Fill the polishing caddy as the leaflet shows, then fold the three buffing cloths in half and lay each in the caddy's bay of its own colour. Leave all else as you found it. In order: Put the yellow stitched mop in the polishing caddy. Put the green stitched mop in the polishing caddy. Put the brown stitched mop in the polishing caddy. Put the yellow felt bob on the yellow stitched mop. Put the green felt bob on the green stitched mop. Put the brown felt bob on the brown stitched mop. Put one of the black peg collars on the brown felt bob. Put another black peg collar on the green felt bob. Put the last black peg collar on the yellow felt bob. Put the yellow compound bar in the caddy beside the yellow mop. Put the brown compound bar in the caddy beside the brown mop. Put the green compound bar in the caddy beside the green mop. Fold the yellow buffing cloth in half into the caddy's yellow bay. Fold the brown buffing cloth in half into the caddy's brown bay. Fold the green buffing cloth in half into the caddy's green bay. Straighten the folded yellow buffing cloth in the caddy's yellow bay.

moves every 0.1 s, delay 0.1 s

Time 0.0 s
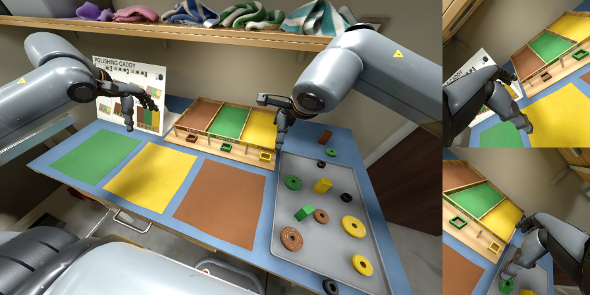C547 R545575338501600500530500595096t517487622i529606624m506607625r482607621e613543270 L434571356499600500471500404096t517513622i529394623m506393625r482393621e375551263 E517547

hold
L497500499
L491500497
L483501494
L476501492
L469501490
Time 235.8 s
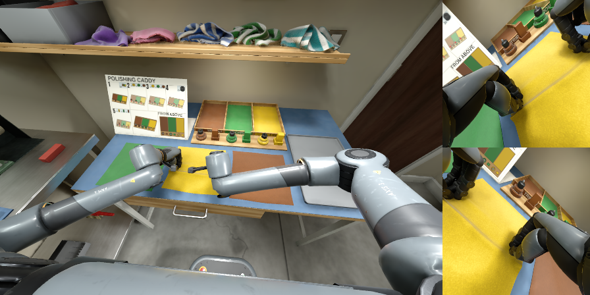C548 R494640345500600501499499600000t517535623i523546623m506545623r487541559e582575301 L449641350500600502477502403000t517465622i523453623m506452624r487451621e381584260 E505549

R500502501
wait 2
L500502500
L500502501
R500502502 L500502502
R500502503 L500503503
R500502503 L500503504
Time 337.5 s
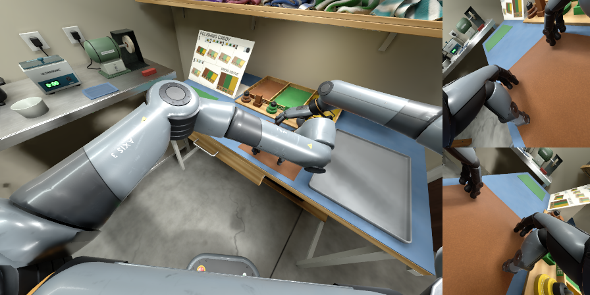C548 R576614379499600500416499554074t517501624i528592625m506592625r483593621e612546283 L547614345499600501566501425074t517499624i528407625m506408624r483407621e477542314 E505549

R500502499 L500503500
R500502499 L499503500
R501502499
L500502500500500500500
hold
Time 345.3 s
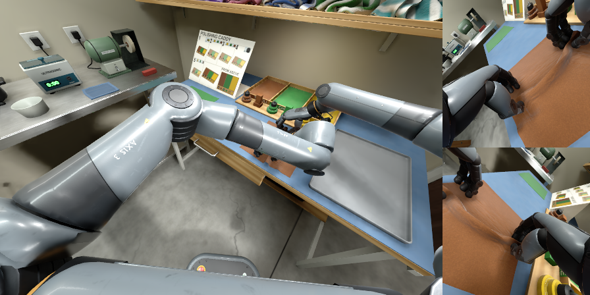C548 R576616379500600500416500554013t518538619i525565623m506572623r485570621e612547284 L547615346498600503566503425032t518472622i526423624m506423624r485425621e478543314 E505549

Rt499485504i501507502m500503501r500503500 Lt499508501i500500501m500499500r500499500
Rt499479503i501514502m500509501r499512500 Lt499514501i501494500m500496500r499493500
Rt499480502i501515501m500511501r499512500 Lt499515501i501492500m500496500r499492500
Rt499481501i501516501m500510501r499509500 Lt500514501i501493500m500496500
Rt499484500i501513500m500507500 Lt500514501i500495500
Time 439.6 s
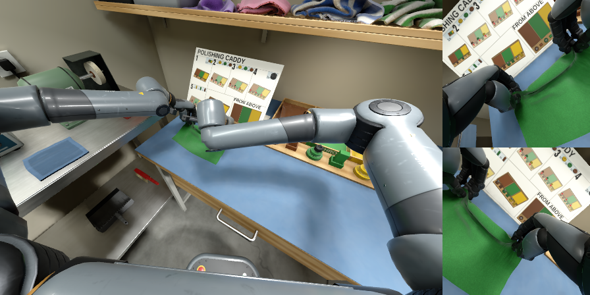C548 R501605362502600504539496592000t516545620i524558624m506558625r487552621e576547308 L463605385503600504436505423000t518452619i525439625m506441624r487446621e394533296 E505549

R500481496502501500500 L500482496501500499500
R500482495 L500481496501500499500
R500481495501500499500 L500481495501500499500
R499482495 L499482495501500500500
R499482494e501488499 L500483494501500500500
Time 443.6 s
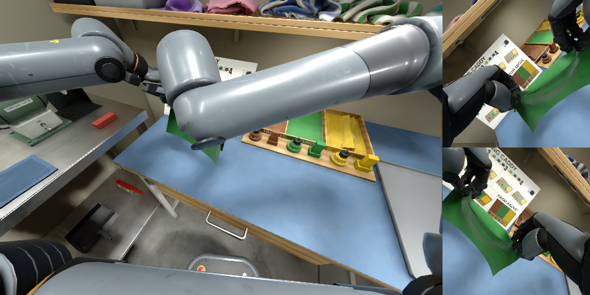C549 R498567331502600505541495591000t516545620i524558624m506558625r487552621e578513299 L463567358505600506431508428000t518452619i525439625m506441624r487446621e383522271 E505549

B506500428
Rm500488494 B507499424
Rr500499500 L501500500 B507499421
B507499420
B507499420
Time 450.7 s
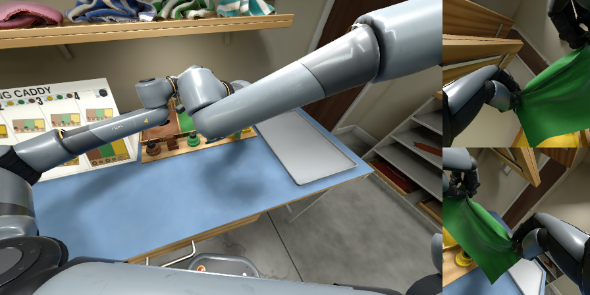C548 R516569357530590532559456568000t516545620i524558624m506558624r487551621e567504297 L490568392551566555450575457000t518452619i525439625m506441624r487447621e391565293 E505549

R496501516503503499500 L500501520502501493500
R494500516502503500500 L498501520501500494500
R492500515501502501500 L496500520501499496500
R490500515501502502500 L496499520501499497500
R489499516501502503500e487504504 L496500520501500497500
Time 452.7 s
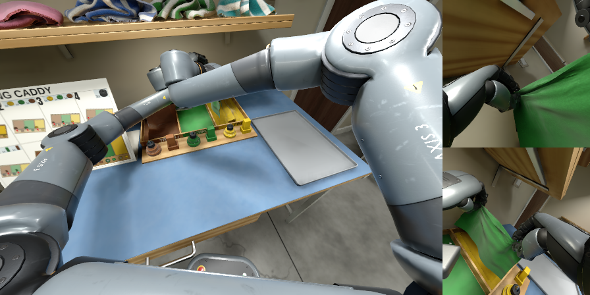C549 R495569391517589542564458564000t516545620i524558624m506558624r487551621e545517305 L481569433556559558463581454000t518452619i525439625m506441624r487447621e416565312 E505549

R500500500501499500500
hold
hold
hold
hold
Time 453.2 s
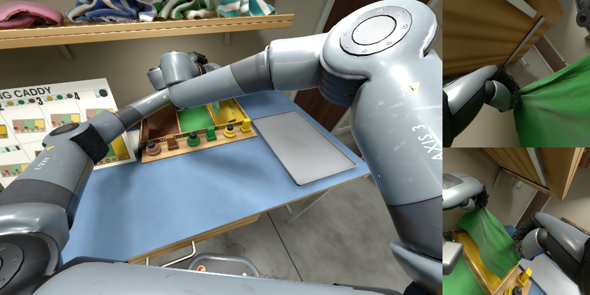C548 R494569391517589543564457564000t516545620i524558624m506558624r487551621e545517305 L481569433556559558463581454000t518452619i525439625m506441624r487447621e416565312 E505549

hold
hold
R501501500501501499500 L501501500500500501500
R501504500501501497500 L502503501500501502500
R502508501502502496500 L503506501501502502500
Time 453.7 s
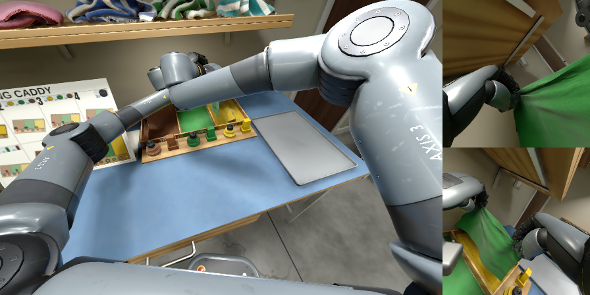C548 R495569391519588543564456563000t516545620i524558624m506558624r487551621e544518305 L481569433556560558461580454000t518452619i525439625m506441624r487447621e416564312 E505549

R503510503503502495500 L504508502501503503500
R503511504502502495500 L504511503501503504500
R502512504502502495500 L504510503501503504500
R503512504502502496500 L503511503500502503500
R502513503502502497500 L503510503500502503500
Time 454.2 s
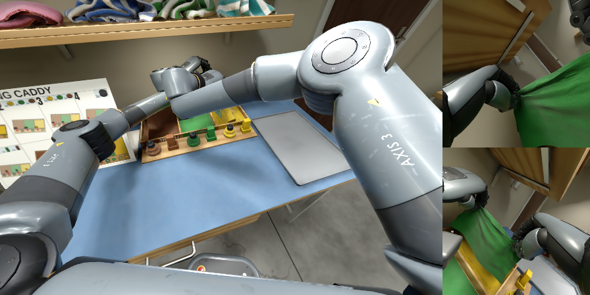C549 R496576393528584546562448559000t516545620i524558624m506558624r487551621e540523306 L483575434555562556454578457000t518452619i525439625m506441624r487447621e421564314 E505549

R501512504501501499500 L502510503499501503500
R501513505500500501500 L501511504498500503500
R501512506500500503500e498506501 L501512505498499502500
R500512507500500505500 L500511507499498503500
R499512507499500506500 L499511508499497503500
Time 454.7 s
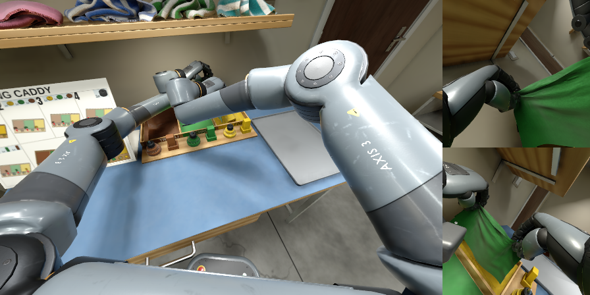C549 R497582397526585546564449558000t516545620i524557624m506558624r487551621e538527307 L483581437551567555450575456000t518452619i525439625m506441624r487447621e426564316 E505549

R499512507498500507500 L499511507499496503500
R499511506498500507500 L500511506499497503500
R499510505498500506500 L498510504498498504500
R499509503497499505500 L498508502498499504500
R498507500497499504500 L497507501498499504500
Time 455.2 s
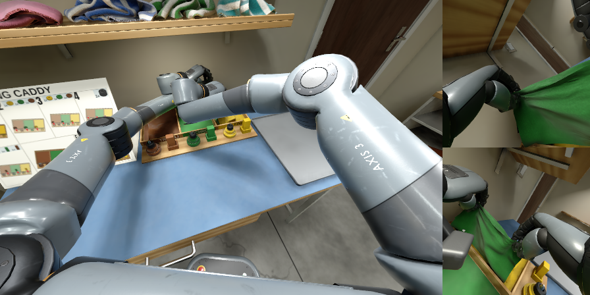C549 R496588399516589542569459560000t516545620i524557624m506558624r487551621e539531308 L482586440544571555448570451000t518452619i525439625m506441624r487447621e431564317 E505549

R496507499497500503500 L495507499498500504500
R494507498498500503500 L493507497498501504500
R491507497498499503500 L490507497499502505500
R489506496497499503500 L489506496499502505500
R488505496497499503500 L488505495499502505500
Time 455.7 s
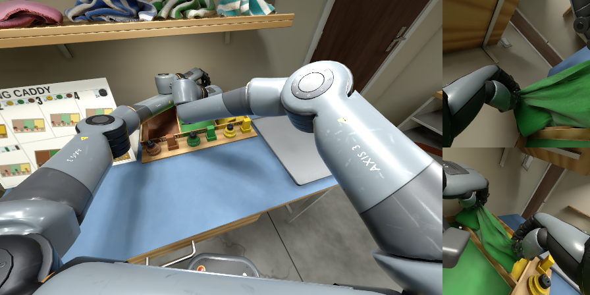C549 R492592398510592538570467563000t516545620i524557624m506558624r487551621e538534309 L478590439539576552441564450000t518452619i525439625m506441624r487447621e429563317 E505549

R487505495497499503500 L486505494499503506500
R486504495498500503500e491500497 L486504494499503506500
R488503495498500502500e491499497 L487502495499503505500
R490502495499500502500e495502499 L490502496499503504500
R494501497499500501500 L493501497499502503500
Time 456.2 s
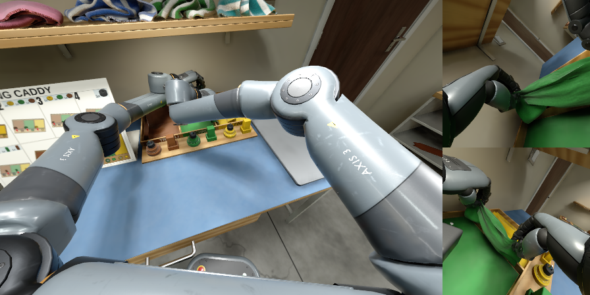C548 R485595396505594534571473564000t516545620i524557624m506558624r487551621e535535308 L471593436534580549433557452000t518452619i525439625m506441624r487447621e425560317 E505549

R498501499 L497500499
L499500499
hold
hold
R499500499500499501500 L499501499500500501500
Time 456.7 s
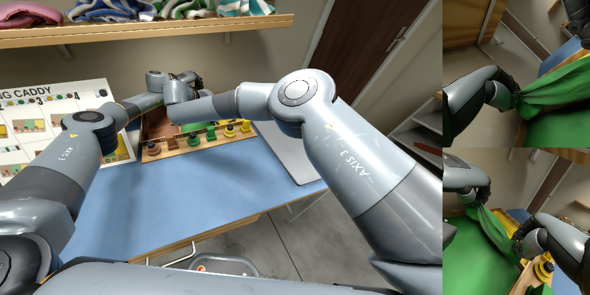C548 R484595395505594533571473565000t516545620i524557624m506558624r487551621e534536308 L470593435533581548432556453000t518452619i525439625m506441624r487447621e425560317 E505549

R497501499499499502500 L498502499499500502500
R495503498498499503500 L496503499499501503500
R494504498498499504500 L494504498499501504500
R493505498497499505500 L492505497499501504500
R492505497497498505500 L492506497498501505500
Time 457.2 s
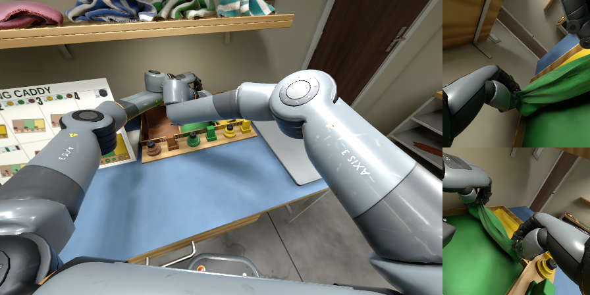C549 R482597395500595531571478567000t516545620i524557624m506558624r487551621e534536308 L467595435529583547429552452000t518452619i525439625m506441624r487447621e424559316 E505549

R491504496498498505500 L492506497498501505500
R491504497498498505500 L492505497498500505500
R492505497497498505500 L491505496498500506500
R492505497497498505500 L490506496499501506500
R491505497498499505500 L491506497499501505500
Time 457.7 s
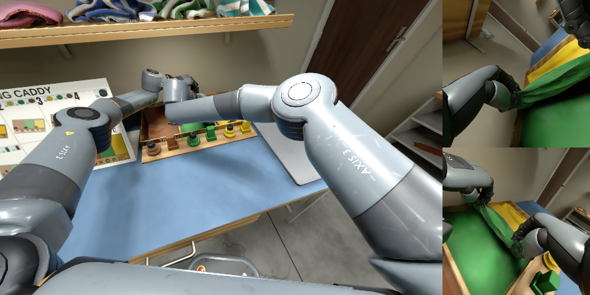C548 R477600393490596526570489570000t516545620i524557624m506558624r487551621e535537308 L462598433521588543424543451000t517452619i525439625m506441624r487447621e422557316 E505549

R491505497498499505500 L491506497498501505500
R491505497498498505500 L492505497498501505500
R492504496498498505500 L491505497498501506500
R492504496498499505500 L491505497499500506500
R491504497498499505500 L491505496499500505500
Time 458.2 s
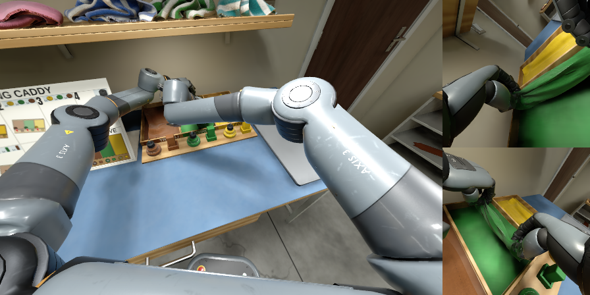C549 R471602391480596522569498572000t516545620i524558624m506558624r487551621e536539309 L457601431513590541419533452000t517452619i525439625m506441624r487447621e422556316 E505549

R490504497498498505500e498500500 L491506496498501505500
R491504497498498505500 L491506496498501505500
R492503497498499505500 L492505497499501505500
R493503497498499504500 L493504497499501505500
R494502497499499503500 L495503498499500504500
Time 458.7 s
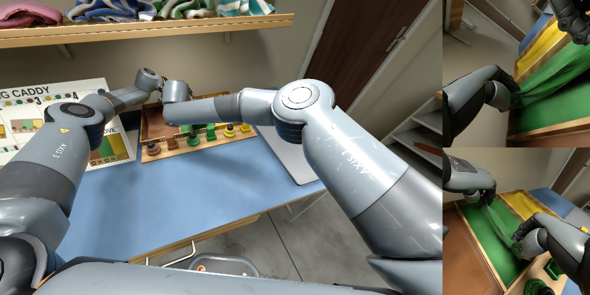C549 R466604389471594517567507574000t516545620i524558624m506558624r487551621e536540309 L451605429504592538415523452000t517452619i525439625m506441624r487447621e420554316 E505549

R496501498500499502500 L496501499
L498500499500500501500
R500500500
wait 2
R500501500 L500501500
R499502499499501501500 L499502499
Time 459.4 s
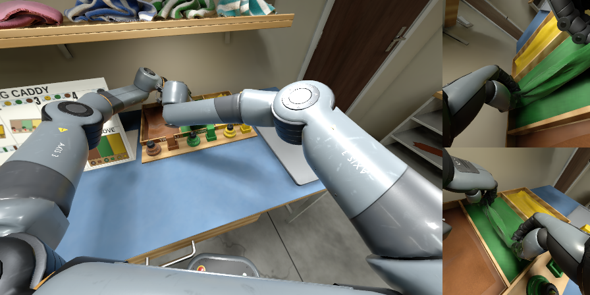C548 R465605389469594517566509575000t516545620i524558624m506558624r487551621e536541309 L450605429502593538415522452000t517452619i525439625m506441624r487447621e420553316 E505549

R498503499498501502500 L498504499499500501500
R498504499498501503500 L497505499
R497505499498501503500 L498505499499500501500
R497505499498502504500 L497506499499500502500
R496505499497502504500 L497506499
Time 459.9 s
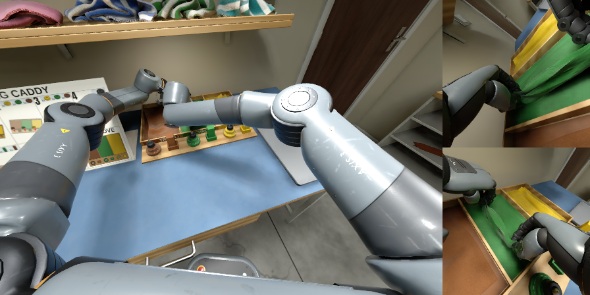C548 R464607388465593514567514573000t516545620i524558624m506558624r487551621e536543309 L449607428500593536415519451000t517452619i525439625m506441624r487447621e420554316 E505549

R497505499497502504500 L497505499499499501500
R497505499498501503500 L497505499499499501500
R498504499498501503500 L497505499
R498503499 L497505499499500501500
R499502500499501502500
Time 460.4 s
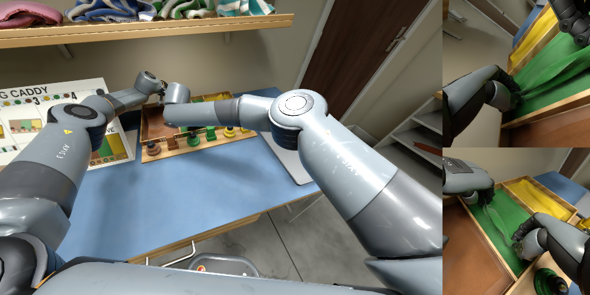C548 R462610388459591511568522570000t516545620i524558624m506558624r487551621e535545309 L447610428498594535415517450000t517452619i525439625m506441624r487447621e420555316 E505549

R499501500 L500502500
R500500500
hold
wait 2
Ri498479491m500488495
Rt504517492i499486494m500493497r500505500 Lt502487494i499515494m500506497r500496500
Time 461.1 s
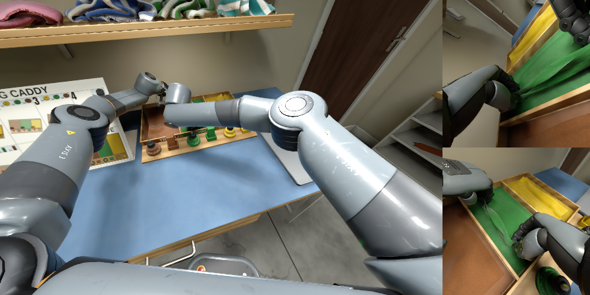C548 R462610388458590511568523570000t516545620i524557624m506558624r487551621e535545309 L447611428498594535415516450000t517452619i525439625m506441624r487447621e421556316 E505549

Rt502496500i500501498m500503499r499508500 Lt500507501i500502498m500497499r499492500
Rt501482503i501510500m500510500r498517500 Lt499522504i501493500m500491500r499487500
Rt501478503i501512500m500511500 Lt499525505i501491500m500490500r499489500
Rt500481503m500509501r499513500 Lt500520504r499492500
Rt500492501i500504501m500504500r499510501 Lt500508501i500496500
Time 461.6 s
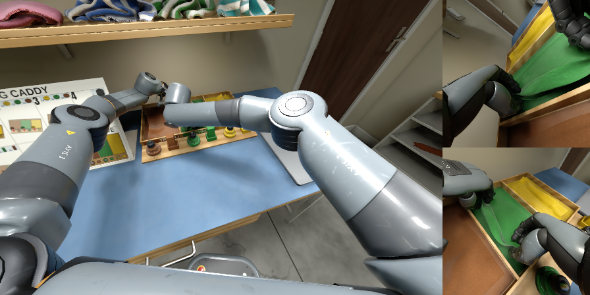C548 R461610388458590511568523570026t517526623i525569624m506569625r486565620e535545309 L447611428498594535415516450025t517473623i525431625m506431624r486433621e421556316 E505549

Rt500499500m500501500r499509501
Rt500501500r499508501 Lm500501500
R500500501 L500499500t500502500m500501500
R500499500 L499498500
R500498500r500505502 L499496500i500501500
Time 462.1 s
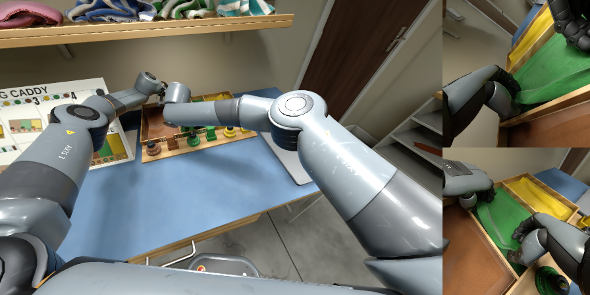C548 R461609388458590511568523569029t517524624i526569625m506570625r485572620e535545309 L447610428498594534415516450027t517475623i526430624m506431624r485431621e421555316 E505549

R500496500501500499500 L499494500t500503500
R499494500r500502501 L499493500500501500500t500502500
R498492499501500500500r500498500 L499492499t500499500
R499491499r500495500 L499491499
R499492499501501500500r500495499 L499491500
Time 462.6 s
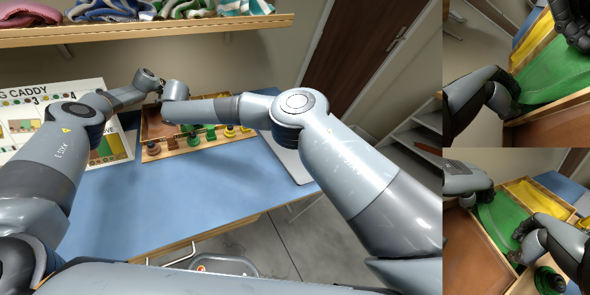C549 R461606387459590512568522570029t517524624i526569625m506570625r485573622e536543309 L447607428498594534414516451028t517476623i525431624m506431624r485431621e420553315 E505549

R498492499 L499492500499501499500
R498492499501500499500 L499492499
R499493500 L499492499
R499494499 L499492500
R499495499 L500495500
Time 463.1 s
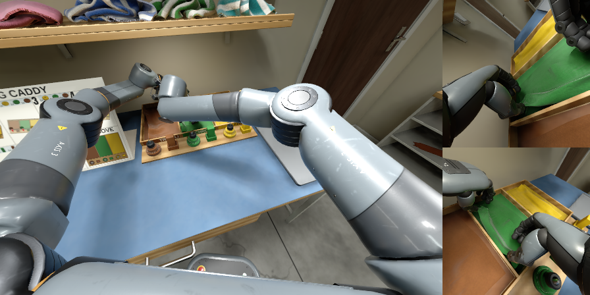C549 R460602387460591514569520569029t517524624i526569625m506570625r485569621e535541309 L446602428499594534414517451028t517475623i525431624m506431624r485431621e420551316 E505549

R500497500 L500498500
hold
hold
hold
L500499499t504498501i500495501m500499501
Lt528485498i502476500m500486504r500494501
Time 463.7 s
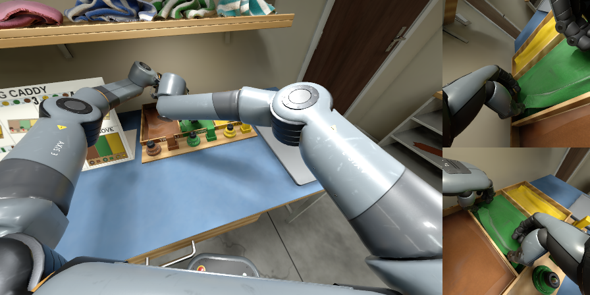C548 R460601387460591514569520569029t517524624i526569625m506570625r485569621e535541309 L446602428499594534414517452028t517475623i526431624m506431624r485431621e420551316 E505549

Lt547466485i505453492m500461503r498474502
Lt547448469i506440478m500432487r496454496
Lt521441457i505454476m500435476r494443483
Lt496453464i503477484m500458476r495452476
Li501491492m500483486
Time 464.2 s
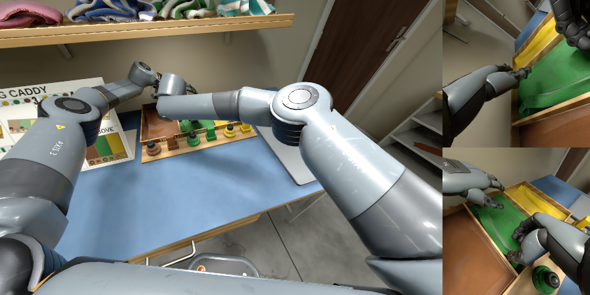C548 R460601387460591514569520569029t517524624i526569625m506570625r485569621e535541309 L446602427499594534414517452034t571409582i533364603m506354608r480369609e420551316 E505549

Lt494493496i500500501m500496496r499490491
Lt497506506i497522517m500521515r501506505
Lt493520512i494555527m500569519r504544520
Lt481533511i492576520m500598488r508586503
Lt469543501i494565506m500580459r507587465
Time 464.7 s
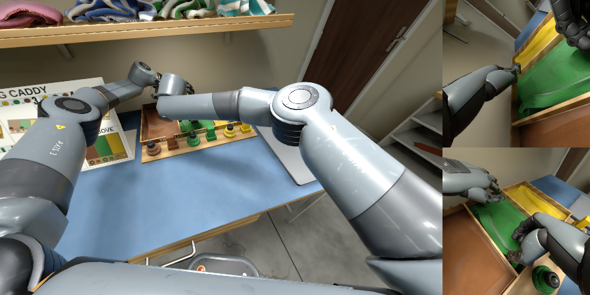C548 R460601387460591514569520569029t517524624i526569625m506570625r485569621e535541309 L446602427499594534414517452000t555417587i527411628m506418622r483405620e420551316 E505549

Lt471537495m500538457r504554448
Lt480524495m500509478r501517462
Lt489510494i500504499m500502493
Lt496502497m500500495r500501496
Rt504502500i500504500 Lt498502497i500504499m500500496
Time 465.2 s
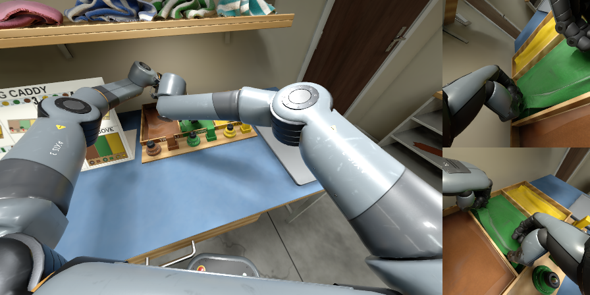C548 R460601387460591514569520569029t517524624i526569625m506570625r485569621e535541309 L446602427499594534414517452000t525454582i524449625m506456579r487460568e420551316 E505549

Rt527513498i502518501m500513503r500505502
Rt547533486i505545492m500541502r498522502
Rt547551470i507563476m500568487r495552493 Lt499500500
Rt522560458i506550474m500564477r494564478
Rt493551462i503524484m500541477r495546479
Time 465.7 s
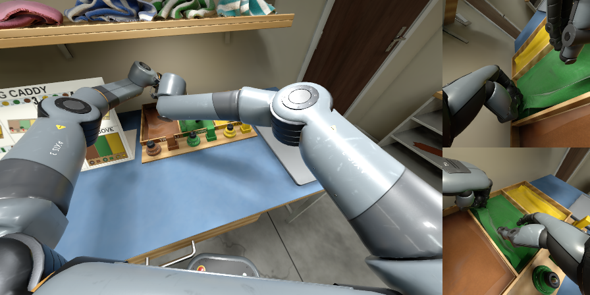C548 R460601387460591514569520569044t574573597i532632607m506634617r481619616e535541309 L446602427499594534414517452000t524456580i524452624m506456575r487460567e420551316 E505549

Rt484530478i501509492m500517486
Rt492509493i500500501m500504496
Rt497494505i497478517m500480513r501494505
Rt495480512i494445528m500433520r504457518
Rt484467512i492424521m500403489r508414500
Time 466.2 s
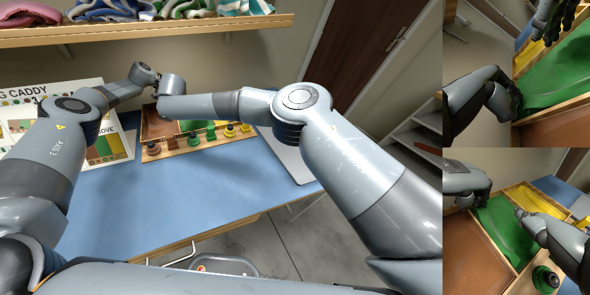C548 R460601387460591514569520569010t559594581i530617618m506625620r480627611e535541309 L446602427499594534414517452000t523456581i524452624m506456575r487460567e420551316 E505549

Rt472457504i494435507m500421460r507413464
Rt470461495m500460453r504447448
Rt480476495
Rt489489495i500497499r500498486
Rt491496493i500503501
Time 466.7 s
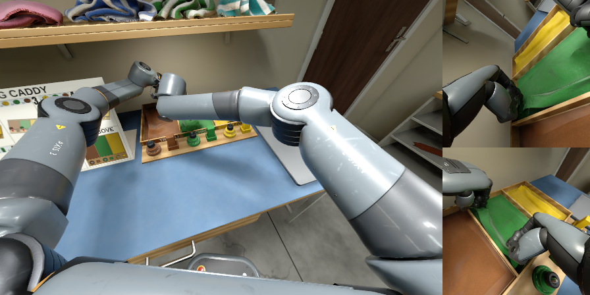C548 R460601387460591514569520569000t535549587i523542622m506544576r487540568e535541309 L446602427499594534414517452000t523456581i524452624m506456575r487460567e420551316 E505549

R501500500t491495496i500505501e499497500 L501500500
R503500501t491495495i500505502e501495500 L503500501
R505500502500501500500t491496496i501507503e504498500 L505500503500499499500
R508500504499502500500t492496494 L508500504501498498500
R510502505499502500500t492495496i501511505 L509501504501497498500
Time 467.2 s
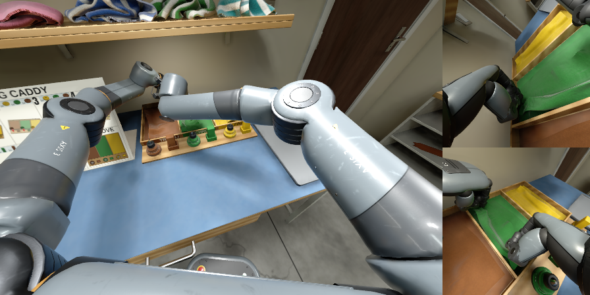C548 R462602388460591514570520569000t534547586i522534617m506544575r487540567e535540309 L448602428500594534415518451000t523456581i524452624m506456575r487460567e421552316 E505549

R511502505499502500500t492495495 L509501504501497498500
R510503504499503501500t492495496 L509501505501497498500
R509503505499503501500t493495495i501514506 L509502505502497498500
R508504505499502500500t493494495i501513506 L508503504502497498500
R507504504499502500500t494497497i501510504 L505503503501497498500
